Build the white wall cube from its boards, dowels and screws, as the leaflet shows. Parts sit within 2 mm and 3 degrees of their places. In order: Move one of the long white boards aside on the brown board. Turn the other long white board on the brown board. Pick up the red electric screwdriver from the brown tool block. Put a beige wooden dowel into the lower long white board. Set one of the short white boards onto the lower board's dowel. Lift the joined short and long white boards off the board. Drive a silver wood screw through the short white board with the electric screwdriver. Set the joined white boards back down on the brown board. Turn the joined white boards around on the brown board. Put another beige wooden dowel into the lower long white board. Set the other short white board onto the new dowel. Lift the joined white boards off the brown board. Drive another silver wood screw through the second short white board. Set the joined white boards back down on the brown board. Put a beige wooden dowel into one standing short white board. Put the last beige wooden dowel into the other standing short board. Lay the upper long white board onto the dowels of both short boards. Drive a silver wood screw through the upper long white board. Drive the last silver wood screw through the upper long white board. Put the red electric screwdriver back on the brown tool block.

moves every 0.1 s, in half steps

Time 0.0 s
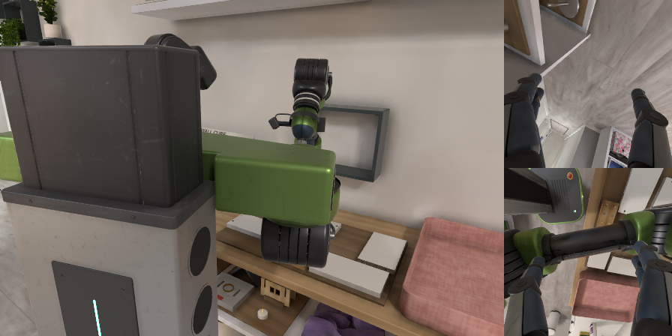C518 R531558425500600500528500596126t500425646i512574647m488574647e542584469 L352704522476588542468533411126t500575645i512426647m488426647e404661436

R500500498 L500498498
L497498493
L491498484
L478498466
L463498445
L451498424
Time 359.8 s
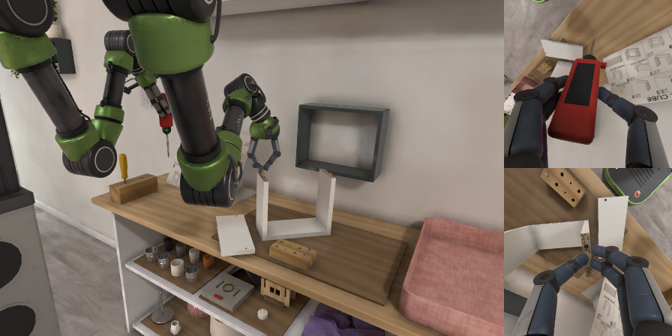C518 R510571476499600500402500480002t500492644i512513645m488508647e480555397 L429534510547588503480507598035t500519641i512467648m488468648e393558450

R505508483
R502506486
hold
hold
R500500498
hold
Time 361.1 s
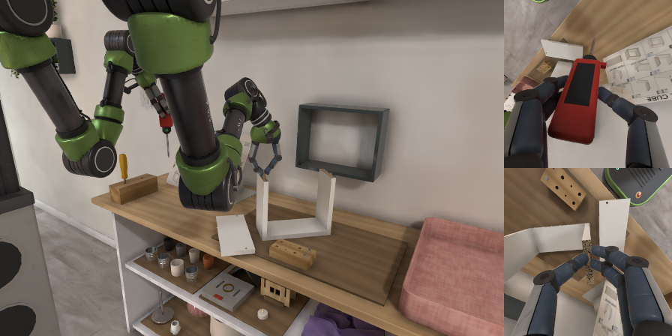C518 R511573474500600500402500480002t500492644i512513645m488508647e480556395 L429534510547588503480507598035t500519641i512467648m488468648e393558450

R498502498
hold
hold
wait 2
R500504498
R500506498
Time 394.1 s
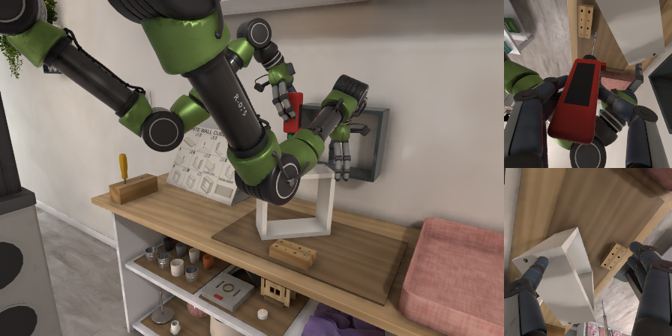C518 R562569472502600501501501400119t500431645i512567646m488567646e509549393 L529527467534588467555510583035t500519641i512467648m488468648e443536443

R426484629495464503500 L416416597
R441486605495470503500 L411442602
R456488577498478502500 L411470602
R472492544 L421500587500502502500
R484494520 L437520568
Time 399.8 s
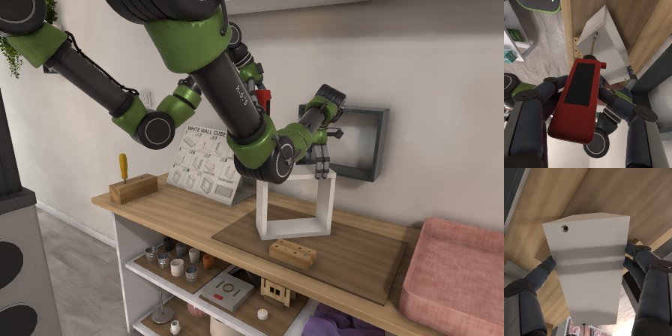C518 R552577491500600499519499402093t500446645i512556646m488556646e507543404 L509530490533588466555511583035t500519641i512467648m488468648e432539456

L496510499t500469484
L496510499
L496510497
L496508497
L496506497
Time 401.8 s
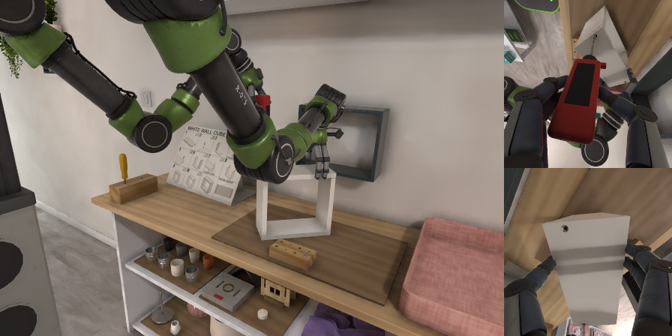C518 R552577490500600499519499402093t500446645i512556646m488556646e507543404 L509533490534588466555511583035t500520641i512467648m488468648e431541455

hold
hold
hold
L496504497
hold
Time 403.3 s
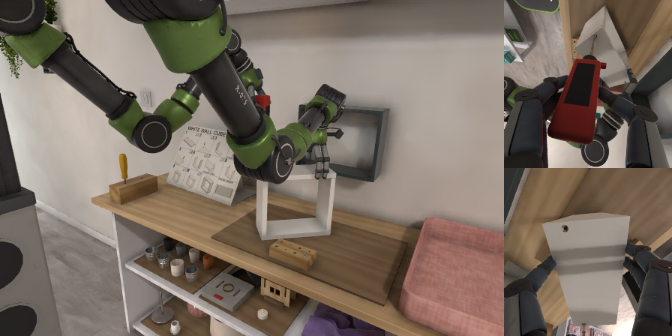C518 R552577490500600499519499402093t500446645i512556646m488556646e507543404 L509533490534588466555511583035t500520641i512467648m488468648e431541455

hold
L496508497
hold
hold
hold
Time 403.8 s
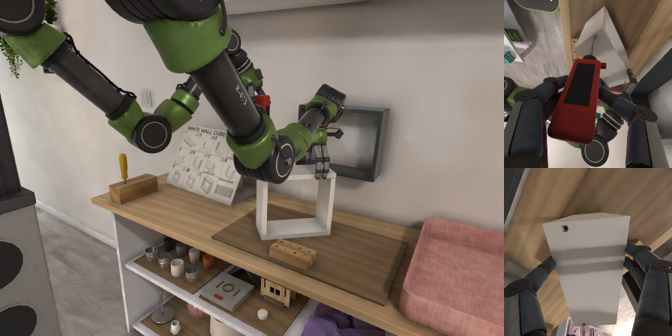C518 R552577490500600499519499402093t500446645i512556646m488556646e507543404 L509533490534588466555511583035t500520641i512467648m488468648e431541455

L498508498
hold
hold
L496508497
hold
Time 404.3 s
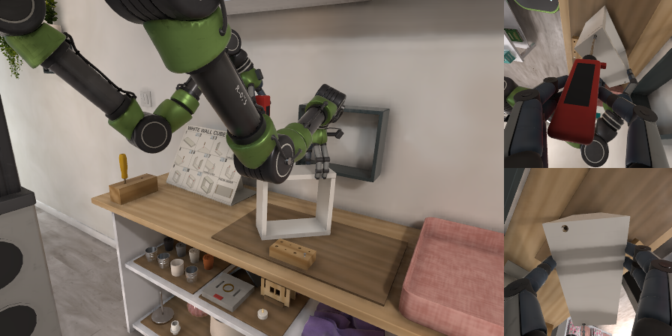C518 R552577490500600499519499402093t500446645i512556646m488556646e507543404 L509534490534588466555511583035t500520641i512467648m488468648e431541455

L496508497
hold
L498510498
hold
hold
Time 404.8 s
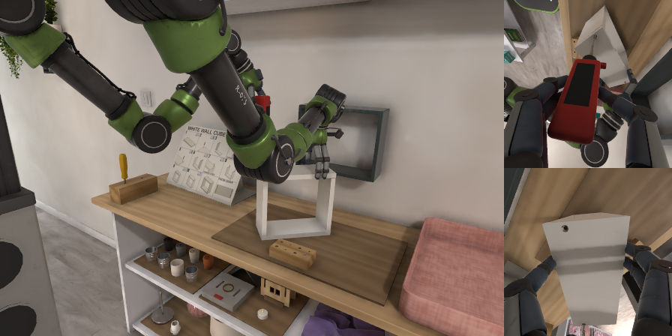C518 R552577490500600499519499402093t500446645i512556646m488556646e507543404 L509534490534588466555511583035t500520641i512467648m488468648e430541455

L496510497
hold
L496510497
hold
hold
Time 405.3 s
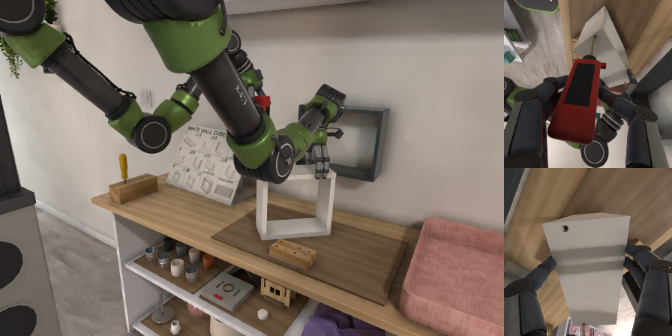C518 R552577490500600499519499402093t500446645i512556646m488556646e507543404 L509534490534588466555511583035t500520641i512467648m488468648e430541454

hold
L496510497
hold
L496512497
hold
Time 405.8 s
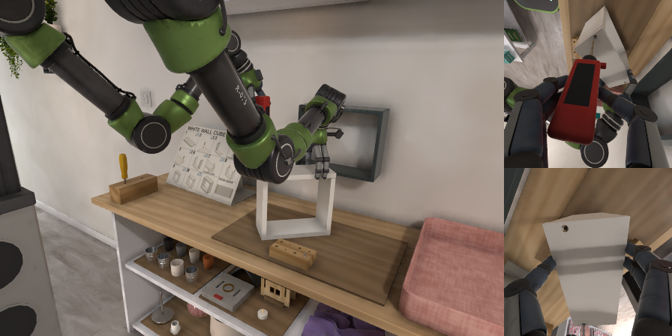C518 R552577490500600499519499402093t500446645i512556646m488556646e507543404 L509534490534588467554511583035t500520641i512467648m488468648e430541454

hold
hold
hold
L498512498
hold
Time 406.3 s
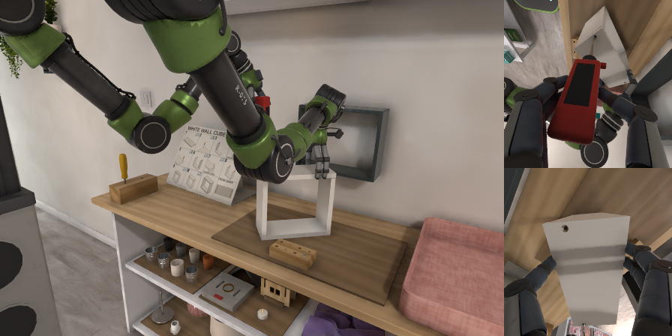C518 R552577490500600499519499402093t500446645i512556646m488556646e507543404 L509534490534588467554511583035t500519641i512467648m488468648e430541454

hold
hold
L496512497
hold
hold
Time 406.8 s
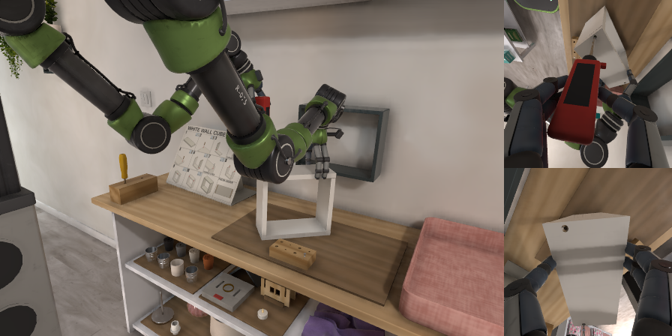C518 R552577490500600499519499402093t500446645i512556646m488556646e507543404 L509534490534588466554511583035t500520641i512467648m488468648e430541454

hold
L498512498
hold
L499512496
hold
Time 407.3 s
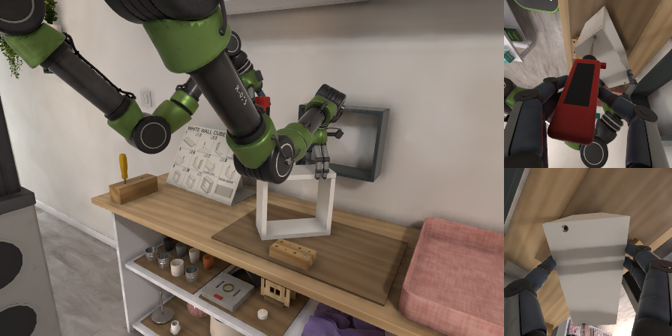C518 R552577490500600499519499402093t500446645i512556646m488556646e507543404 L509535490534588466554511583035t500519641i512467648m488468648e430541454

hold
L496512497
hold
hold
hold
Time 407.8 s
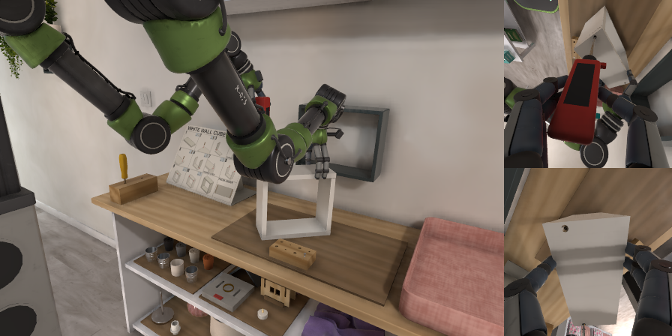C518 R552577490500600499519499402093t500446645i512556646m488556646e507543404 L509535490534588467554511583035t500519641i512467648m488468648e430541454

hold
hold
hold
hold
hold
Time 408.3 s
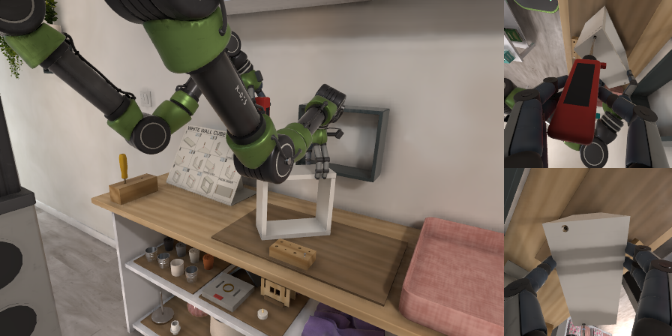C518 R552577490500600499519499402093t500446645i512556646m488556646e507543404 L509535490534588467554511583035t500519641i512467648m488468648e430541454

hold
hold
hold
hold
hold
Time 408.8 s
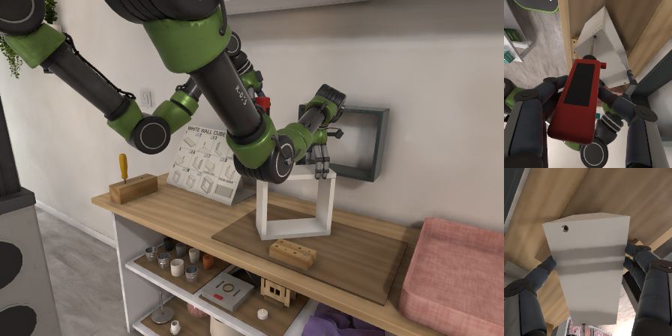C518 R552577490500600499519499402093t500446645i512556646m488556646e507543404 L509535490534588467554511583035t500520641i512467648m488468648e430541454

hold
hold
hold
hold
hold
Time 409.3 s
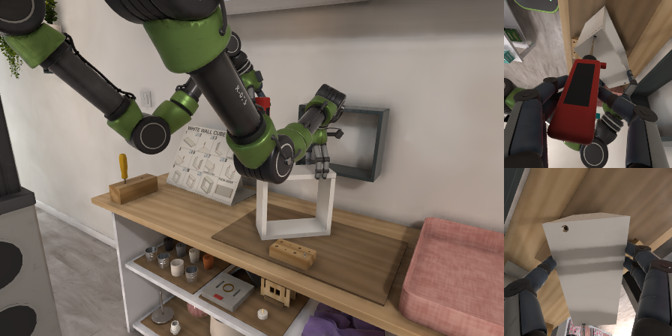C518 R552577490500600499519499402093t500446645i512556646m488556646e507543404 L509535490534588467554511583035t500520641i512467648m488468648e430541454

hold
L496512497
hold
hold
R498498500
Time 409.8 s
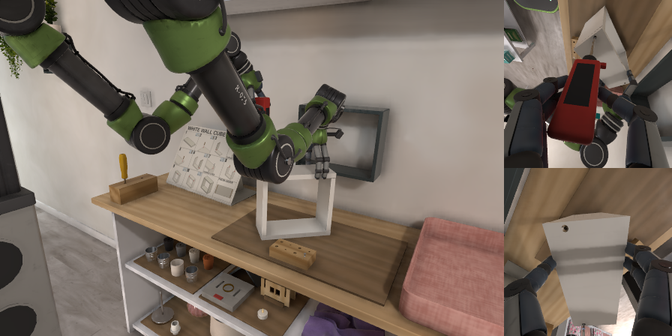C518 R552577490500600499519499402093t500446645i512556646m488556646e507543404 L509535490534588467554511583035t500519641i512467648m488468648e430542454

L498514498
hold
hold
hold
L496514497
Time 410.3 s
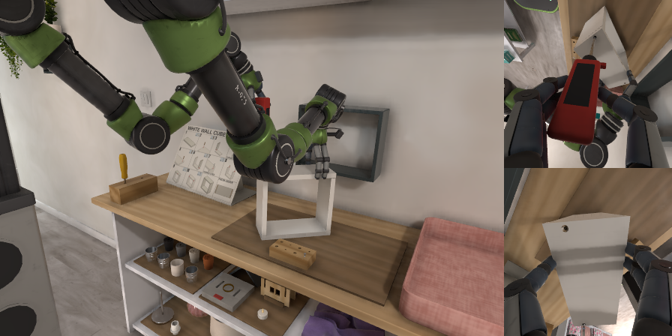C518 R552577490500600499519499402093t500446645i512556646m488556646e507543404 L509535490534588467554511583035t500519641i512467648m488468648e430542454

hold
L496516497
hold
hold
hold
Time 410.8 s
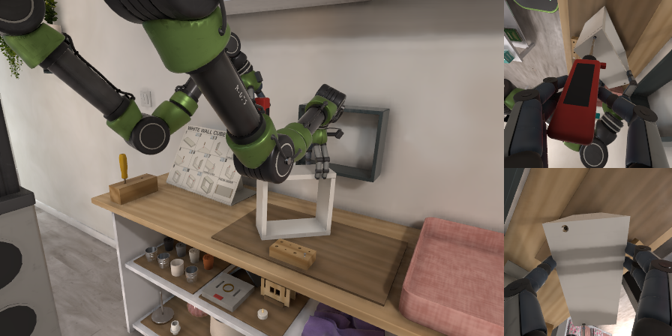C518 R552577490500600499519499402093t500446645i512556646m488556646e507543404 L509535490534588467554510583035t500519641i512467648m488468648e430542454

L499516496
hold
L499516496
L496518497
hold
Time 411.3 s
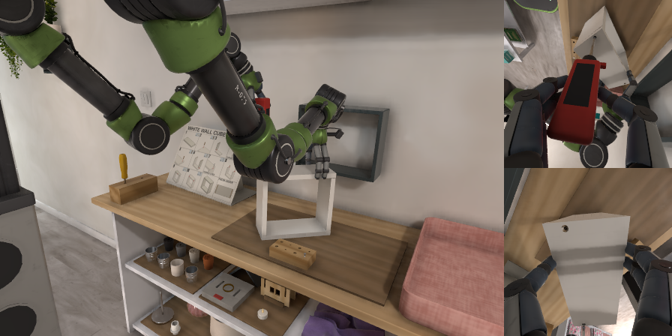C518 R552577490500600499519499402093t500446645i512556646m488556646e507543404 L509536490534588467554510583035t500519641i512467648m488468648e430542454

L496518497
Lt500472487i500536487m500535487
hold
L498518498
hold
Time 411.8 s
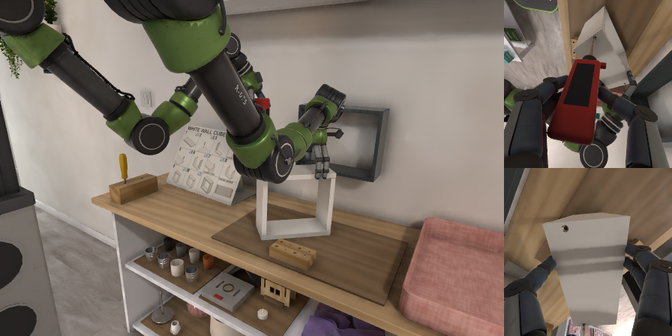C518 R552577490500600499519499402093t500446645i512556646m488556646e507543404 L509536490534588467554510583035t500520641i512467648m488468648e430542454

L499518496
hold
L497520495
hold
hold
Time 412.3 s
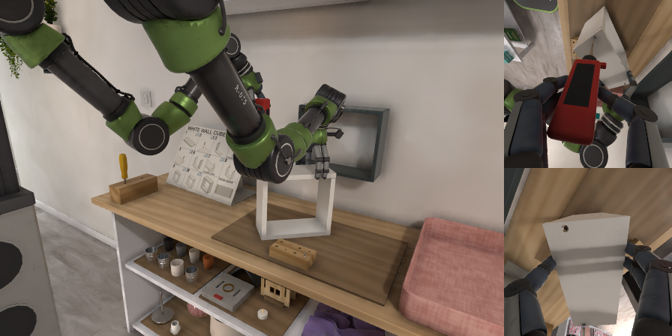C518 R552577490500600499519499402093t500446645i512556646m488556646e507543404 L509536490535588467554510584035t500520641i512467648m488468648e429542454

L498520498
L498520498
hold
hold
L497520495
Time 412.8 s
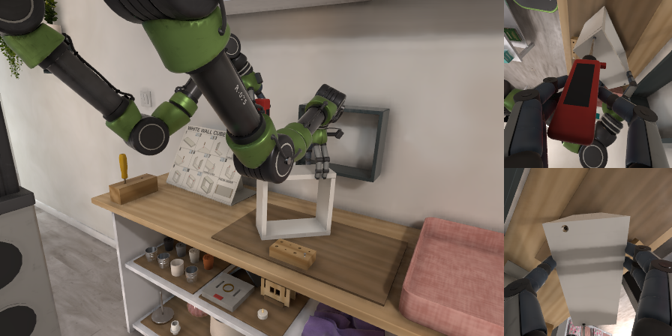C518 R552577490500600499518499402093t500446645i512556646m488556646e507543404 L509536490535588467554510584035t500520641i512467648m488468648e429542454

L497522495
hold
hold
hold
L498522498
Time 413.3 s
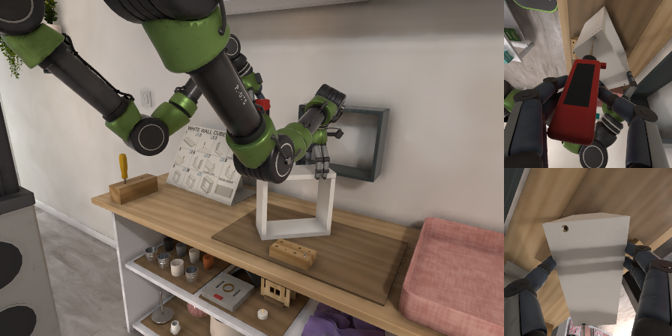C518 R552577490500600499518499402093t500446645i512556646m488556646e507543404 L509537490535588467554510584035t500520641i512467648m488468648e429542454

hold
hold
hold
hold
hold
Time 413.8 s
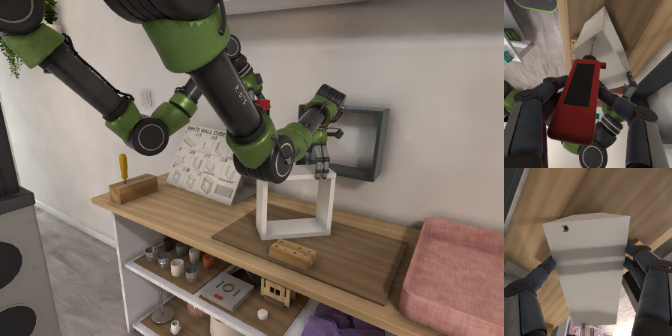C518 R552577490500600499518499402093t500446645i512556646m488556646e507543404 L509537490535588467554510584035t500520641i512467648m488469648e429542454

hold
hold
hold
hold
hold
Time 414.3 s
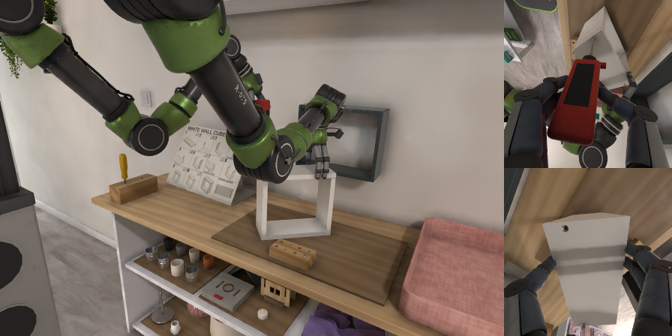C518 R552577490500600499518499402093t500446645i512556646m488556646e507543404 L509537490535588467554510584035t500520641i512467648m488469648e429542454

hold
hold
hold
hold
hold
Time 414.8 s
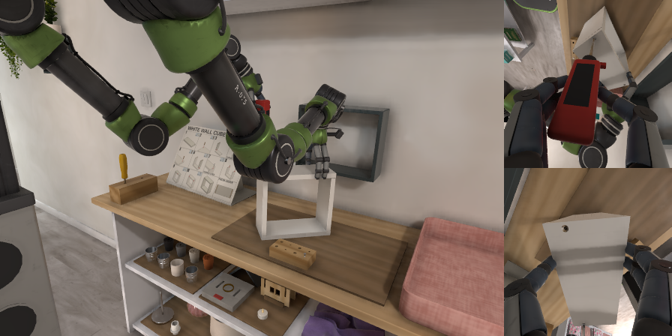C518 R552577490500600499518499402093t500446645i512556646m488556646e507543404 L509537490535588467554510584035t500520641i512467648m488469648e429542453

hold
hold
hold
hold
hold
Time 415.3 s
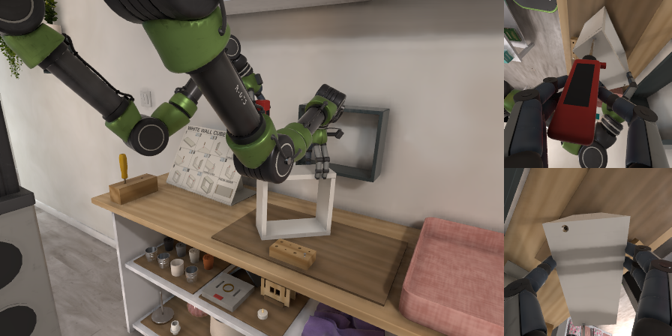C518 R552577490500600499518499402093t500446645i512556646m488556646e507543404 L509537490535588467554510584035t500520641i512467648m488469648e429542453

L497518495
hold
hold
hold
L498520498
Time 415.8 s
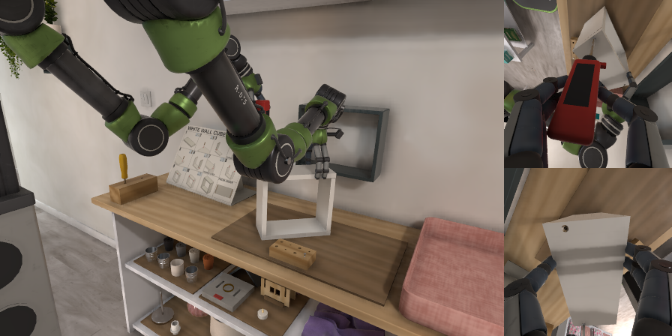C518 R552577490500600499518499402093t500446645i512556646m488556646e507543404 L509537490535588467554510584035t500520641i512467648m488469648e429543453

hold
hold
hold
hold
hold
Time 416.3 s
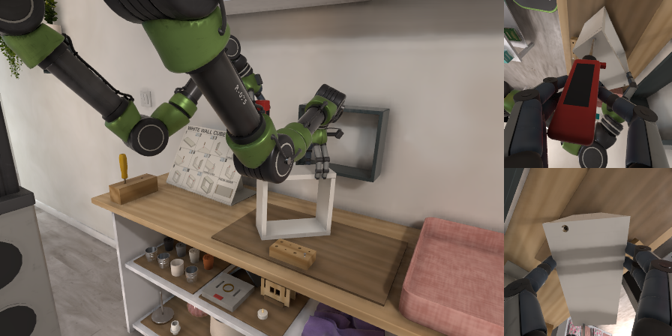C518 R552577490500600499518499402093t500446645i512556646m488556646e507543405 L509537490535588467554510584035t500520641i512467648m488469648e429543453

hold
L497520495
hold
hold
hold
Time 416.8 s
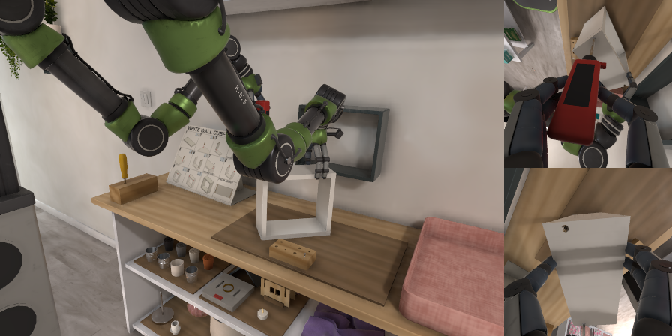C518 R552577490500600499518499402093t500446645i512556646m488556646e507543405 L509537490535588467554510584035t500520641i512467648m488469648e429543453

L499520496502504502500
hold
hold
hold
L496522497
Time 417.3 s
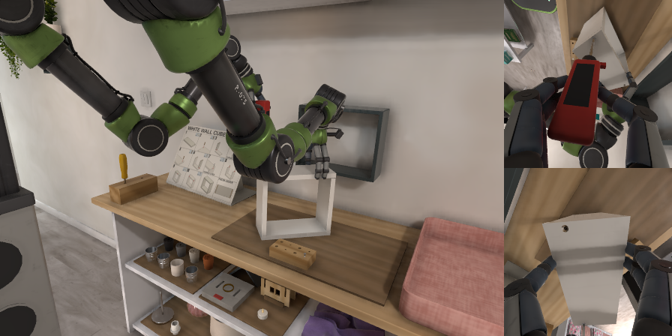C518 R552577490500600499518499402093t500446645i512556646m488556646e507543405 L509537490534588468554510584035t500520641i512467648m488469648e429543453

hold
hold
hold
hold
hold
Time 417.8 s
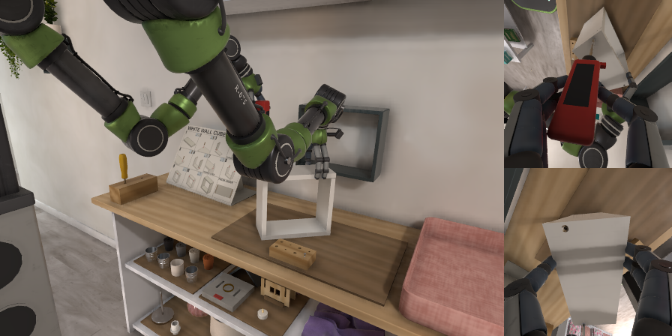C518 R552577490500600499518499402093t500446645i512556646m488556646e507543404 L509538490535588468554510584035t500520641i512467648m488469647e429543453

hold
hold
hold
L498522498
hold
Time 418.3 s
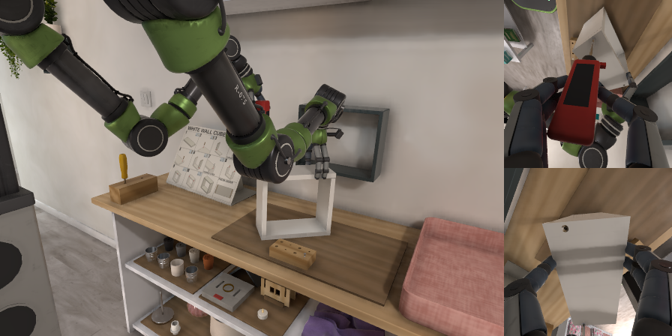C518 R552577490500600499518499402093t500446645i512556646m488556646e507543404 L509538490535588468554510584035t500520641i512467648m488469647e429543453

hold
hold
hold
L499524496
hold
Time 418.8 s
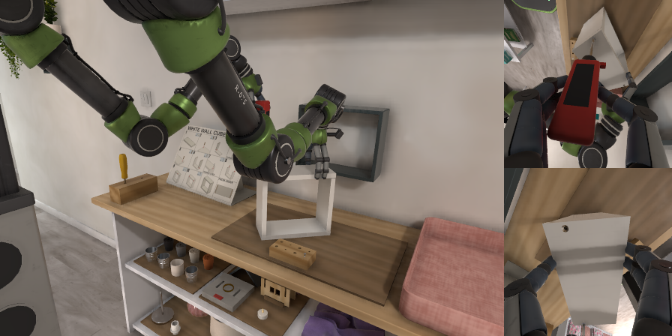C518 R552577490500600499518499402093t500446645i512556646m488556646e507543404 L509538490535588468554510584035t500520641i512467648m488469647e429543453

hold
L496524497
hold
hold
hold
Rt500522500i500481501m500482501 L499518496
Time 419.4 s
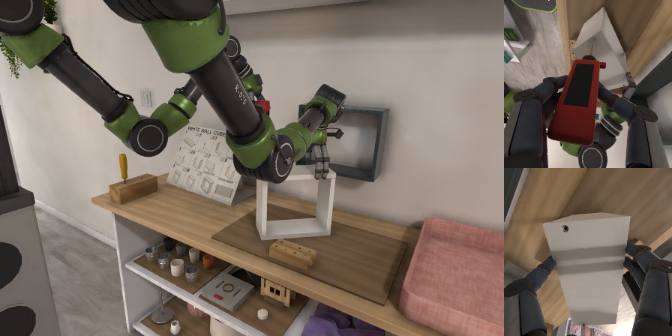C518 R552577490500600499518499402093t500446645i512556646m488556646e507543405 L509538490535588468553510584035t500520641i512467648m488469647e429543453

Rt500499500i500500501m500500501 L499510496
R498492500t500499500i500501500m500501500 L499494496
R498486500t500497500i500502500m500502500 L496476497
R498470500t500497500i500503500m500503500 L496460497
R501454494t500490500i500507500m500507500 L496446497
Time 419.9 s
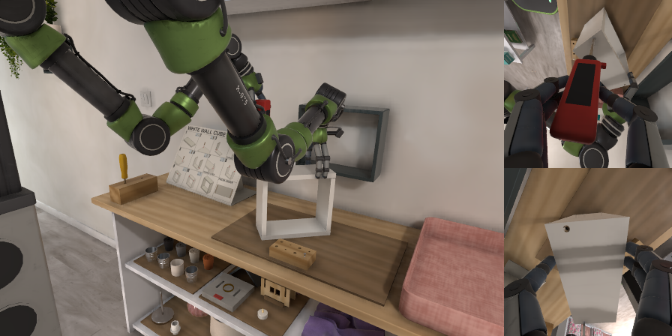C518 R552575491500600499519499402100t500443645i512560646m488560646e508543405 L509536490533588467555510583035t500521642i512468648m488469647e430542454

R510446477t500488500i500510500m500510500 L497448495
R524448458500502500500i500506500m500506500 L497458493t500469484i500533488m500532488
R546462427500506500500t500496500i500501500m500502500 L505470485
R564478402500510500500m500499500 L515476470
R580492380500514502500 L533480441
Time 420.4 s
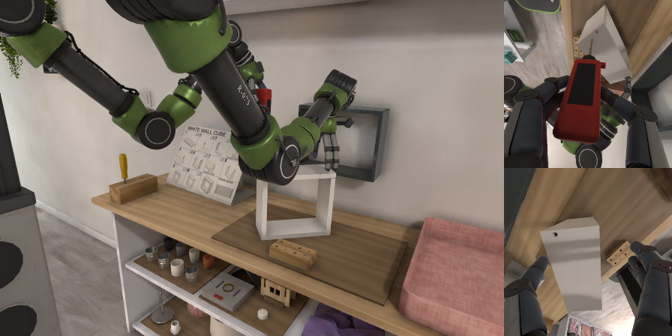C518 R558566482500600500516500401120t500431645i512568646m488568646e511543401 L510528489533588467555510583035t500521642i512469647m488470647e433538455

R586498369500518502500 L548482411
R586500369500522500500 L561498387
R581500376498524500500 L565518376
R565500400498522500500 L565546377
R546500427498516500500 L562570383
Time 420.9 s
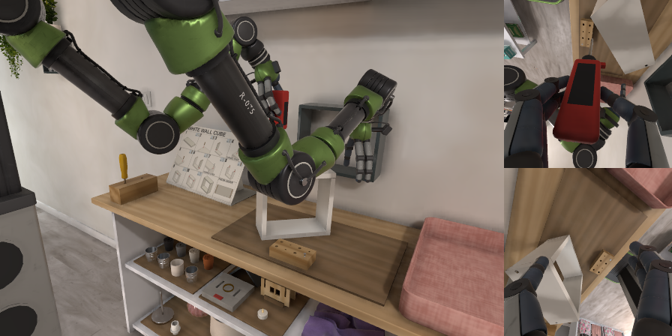C518 R575566457500600500502500400119t500431645i512567646m488568646e515547389 L522529468533588467555510583035t500521642i512469647m488470647e439539444

R524500460 L556592394500500498500
R509498481 L552604402
R501498494 L547614409
L543622416
R498498498500502500500 L538626424
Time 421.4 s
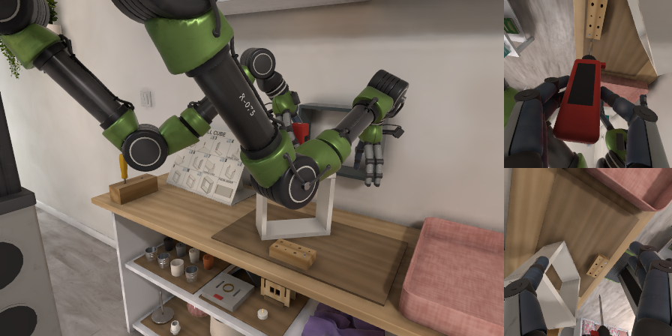C518 R578567452500600500499500400119t500431645i512567646m488568646e516548387 L533550449533588467555510583035t500521642i512469647m488470647e435546431

L535626431
R496498499 L526616446
L517600460
L508574477
L502548488
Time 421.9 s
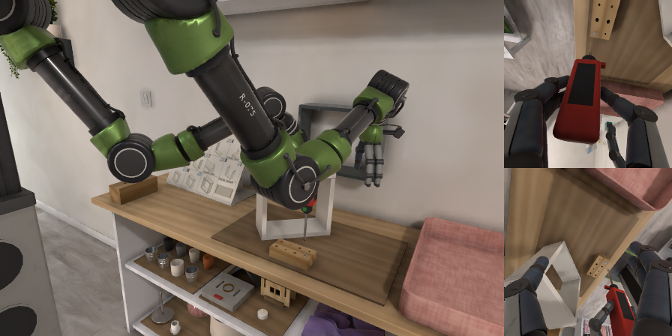C518 R578567452500600500498500400119t500431645i512567646m488567646e516548387 L539573438533588467555510583035t500521642i512469647m488470647e430551425

L499524496t500468484
hold
hold
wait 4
L496496501
hold
